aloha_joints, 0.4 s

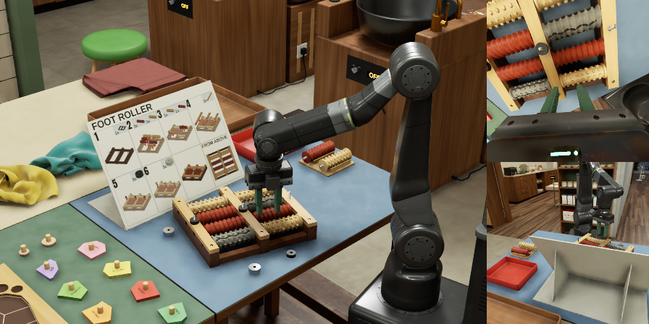R joints -32 13 99 0 68 72, 402 138 105, 0 0 -100, -64 -77 0, 35. Torso joints 299. Base. Camera -529 1541 1168, 51 -71 -48, -81 -58 -1
[-0.556, 0.227, 1.728, 0.006, 1.187, 1.250, 0.32, 0.299, 0.000, 0.000, 0.000]

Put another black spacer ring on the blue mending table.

[-0.420, 0.398, 1.533, 0.004, 1.205, 1.325, 0.32, 0.299, 0.000, 0.000, 0.000]
